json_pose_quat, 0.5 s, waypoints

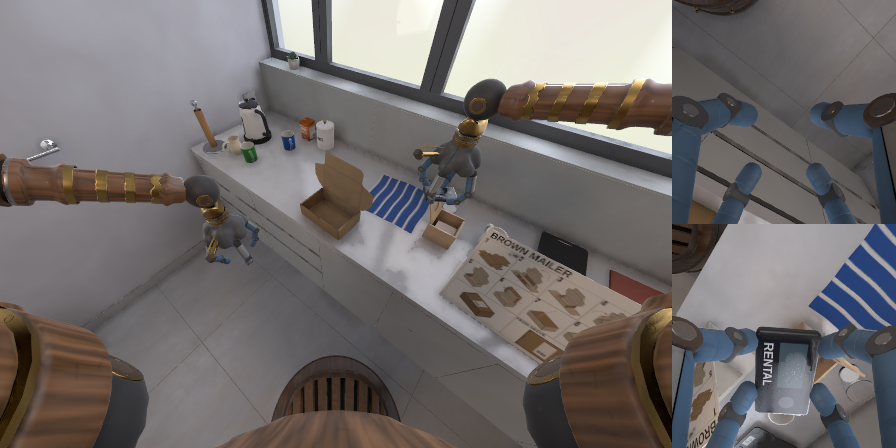R 640 -331 323, 0 0 -100, 72 -70 0, 70, tips 0 -46 177, 46 10 177, 6 44 176, -43 -9 176. L 520 335 157, -1 0 -100, -71 70 1, 76, tips 0 48 179, 47 0 179, 0 -48 179, -48 0 179. Base. Head 0 52. Camera 114 1 828, 62 0 -79, 0 -100 0
{"right": {"position": [0.640, -0.331, 0.323], "rotation": [0.000, -0.922, -0.388, 0.000], "gripper": 0.070, "thumb": [0.000, -0.046, 0.177], "index": [0.046, 0.010, 0.177], "middle": [0.006, 0.044, 0.176], "ring": [-0.043, -0.009, 0.176]}, "left": {"position": [0.520, 0.335, 0.157], "rotation": [0.002, 0.385, -0.923, -0.003], "gripper": 0.076, "thumb": [0.000, 0.048, 0.179], "index": [0.047, 0.000, 0.179], "middle": [0.000, -0.048, 0.179], "ring": [-0.048, 0.000, 0.179]}, "base": [0.000, 0.000, 0.000], "head": [0.000, 0.900]}

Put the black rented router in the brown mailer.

{"right": {"position": [0.639, -0.332, 0.323], "rotation": [0.001, -0.922, -0.388, -0.001], "gripper": 0.055, "thumb": [0.002, -0.026, 0.169], "index": [0.015, -0.019, 0.162], "middle": [-0.019, 0.017, 0.163], "ring": [-0.017, 0.019, 0.163]}, "left": {"position": [0.520, 0.336, 0.157], "rotation": [0.001, 0.385, -0.923, -0.003]}, "base": [0.022, 0.128, 0.090]}
